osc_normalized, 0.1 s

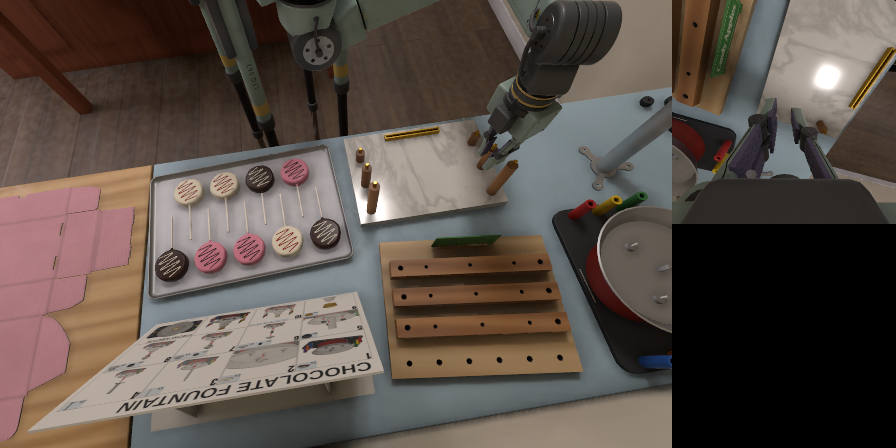R 660 137 165, -1 0 -100, -100 5 1, 18. Base. Camera 832 -292 694, -36 18 -92, 52 85 -4

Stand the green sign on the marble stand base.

[0.110, -0.111, -0.051, -0.003, 0.001, -0.138, 0.70, 0.000, 0.000, 0.000]
